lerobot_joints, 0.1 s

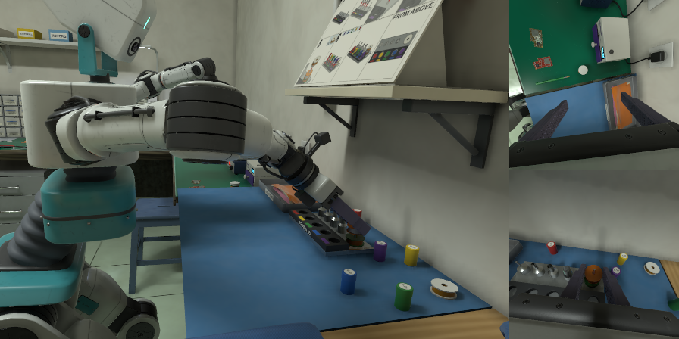R joints 109 63 -118 118 -138 59 81, 590 -317 58, 76 -11 -65, -14 -99 0, 41. L joints 121 56 -96 116 97 -87 -38, 465 222 169, 37 -5 -93, 92 -13 37, 128. Torso joints 208. Base. Camera 111 -880 326, 37 91 -21, 93 -37 4
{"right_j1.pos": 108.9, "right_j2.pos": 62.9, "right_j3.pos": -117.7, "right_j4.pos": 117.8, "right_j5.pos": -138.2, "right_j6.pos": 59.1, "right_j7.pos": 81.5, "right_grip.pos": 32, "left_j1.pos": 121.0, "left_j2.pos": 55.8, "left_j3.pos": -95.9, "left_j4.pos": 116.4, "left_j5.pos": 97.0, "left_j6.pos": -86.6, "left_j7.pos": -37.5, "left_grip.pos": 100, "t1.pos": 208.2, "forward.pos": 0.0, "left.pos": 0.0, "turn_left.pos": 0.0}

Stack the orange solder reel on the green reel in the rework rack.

{"right_j1.pos": 107.9, "right_j2.pos": 62.9, "right_j3.pos": -117.8, "right_j4.pos": 117.8, "right_j5.pos": -139.4, "right_j6.pos": 58.8, "right_j7.pos": 82.3, "right_grip.pos": 28, "left_j1.pos": 121.0, "left_j2.pos": 55.8, "left_j3.pos": -95.9, "left_j4.pos": 116.4, "left_j5.pos": 97.0, "left_j6.pos": -86.6, "left_j7.pos": -37.5, "left_grip.pos": 100, "t1.pos": 208.2, "forward.pos": 0.0, "left.pos": 0.0, "turn_left.pos": 0.0}
